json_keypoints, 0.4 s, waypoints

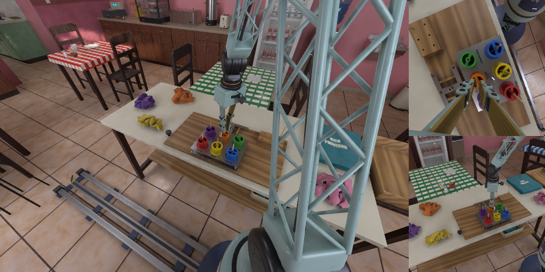R 604 -165 144, 1 0 -100, -18 98 -1, 18. Base. Head -22 44. Camera 56 179 700, 66 -27 -70, -38 -93 0
{"arm": {"points": [602.1, -164.7, 263.9, 606.9, -183.5, 144.0, 600.2, -146.5, 143.8]}, "base": [0.0, 0.0, 0.000], "head": [-0.386, 0.777]}

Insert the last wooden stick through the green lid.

{"arm": {"points": [601.8, -164.9, 276.2, 606.8, -186.0, 156.3, 599.3, -144.6, 156.1]}, "base": [0.2, 0.1, 0.000], "head": [-0.384, 0.777]}
